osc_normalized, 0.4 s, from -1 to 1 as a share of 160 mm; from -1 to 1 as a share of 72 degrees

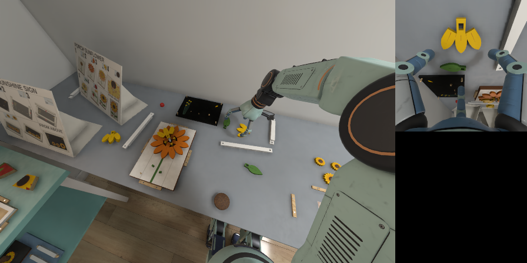R 503 170 58, 2 26 -96, -86 49 12, 110, tips 0 -63 147, 55 32 147, -54 32 147. Base. Camera 58 233 574, 53 18 -83, 32 -95 0

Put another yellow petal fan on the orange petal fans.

[0.003, -0.010, -0.137, -0.002, 0.006, 0.001, -0.55, 0.000, 0.000, 0.000, 0.000, 0.000, 0.000, 0.000, 0.000, 0.000, 0.000, 0.000, 0.000]
